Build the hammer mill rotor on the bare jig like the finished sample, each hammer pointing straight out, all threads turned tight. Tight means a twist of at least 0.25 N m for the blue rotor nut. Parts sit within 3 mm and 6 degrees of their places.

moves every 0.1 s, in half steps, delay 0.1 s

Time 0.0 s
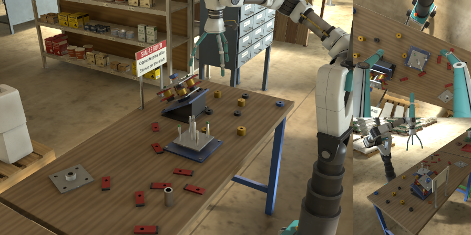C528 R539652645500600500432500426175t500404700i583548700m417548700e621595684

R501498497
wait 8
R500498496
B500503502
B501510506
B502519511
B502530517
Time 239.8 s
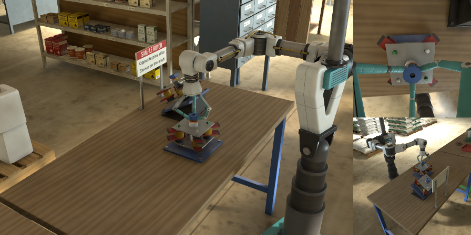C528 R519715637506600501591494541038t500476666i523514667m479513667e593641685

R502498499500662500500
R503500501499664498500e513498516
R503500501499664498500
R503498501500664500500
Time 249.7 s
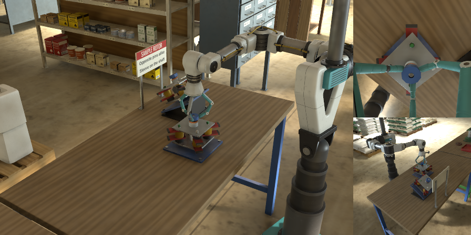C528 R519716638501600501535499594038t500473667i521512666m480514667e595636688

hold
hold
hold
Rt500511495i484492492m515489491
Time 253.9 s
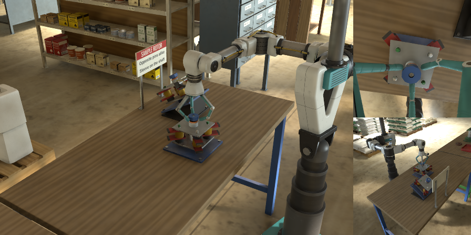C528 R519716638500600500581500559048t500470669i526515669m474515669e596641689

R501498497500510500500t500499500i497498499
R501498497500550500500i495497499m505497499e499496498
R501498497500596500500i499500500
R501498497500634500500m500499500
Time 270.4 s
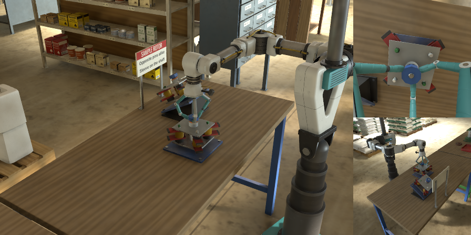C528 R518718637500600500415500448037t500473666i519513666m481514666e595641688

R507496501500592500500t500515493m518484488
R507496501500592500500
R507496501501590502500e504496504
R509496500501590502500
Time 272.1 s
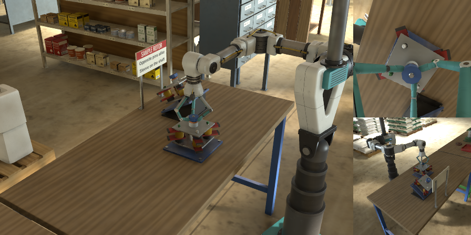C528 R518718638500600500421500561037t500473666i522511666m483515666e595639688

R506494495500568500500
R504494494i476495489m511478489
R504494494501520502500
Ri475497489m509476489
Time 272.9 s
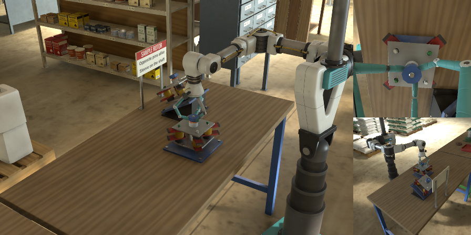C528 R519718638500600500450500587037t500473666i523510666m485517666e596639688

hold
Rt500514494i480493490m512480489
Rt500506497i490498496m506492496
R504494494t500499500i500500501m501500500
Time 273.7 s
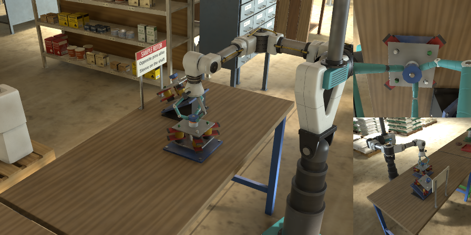C528 R519717638500600500452500588042t500471667i525512667m483519667e596639688

R501446497t500495513i506504512m489501511
R501420497t500497507i506505514m487501514
R499398498i502503509m491499510
R501382497i499501500m498497501e504440494
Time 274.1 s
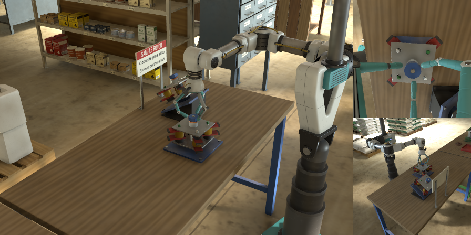C528 R519710638500600500452500588057t500466680i531516678m472520677e596635688

R501392497t500500499i498500498m501497498e502440490
R501410497
R501440497
hold
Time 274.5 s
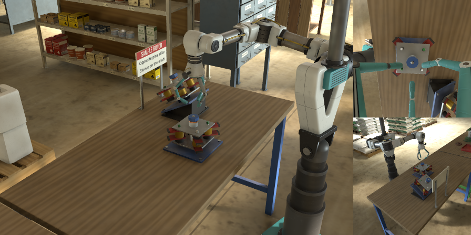C528 R519694638500600500452500588056t500466678i530517678m470517678e596626687

hold
hold
hold
hold
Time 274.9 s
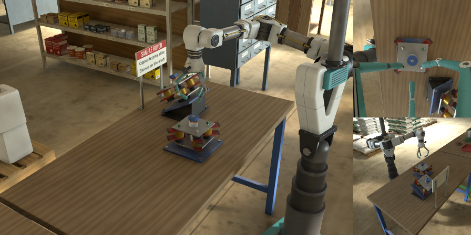C528 R519690638500600500452500588056t500466678i530517678m470517678e597624687

hold
hold
hold
hold
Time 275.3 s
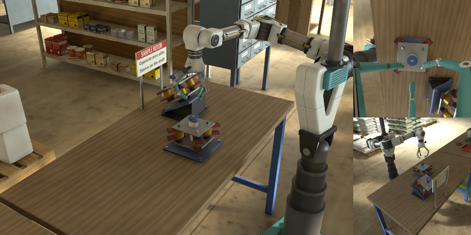C528 R519690638500600500452500588056t500466678i530517678m470517678e597624687

hold
hold
hold
hold
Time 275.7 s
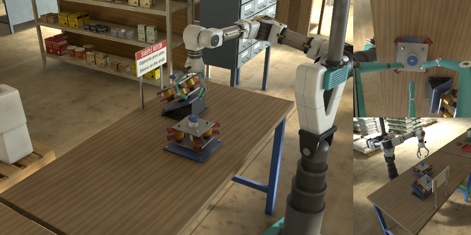C528 R519690638500600500452500588056t500466678i530517678m470517678e597624687

done
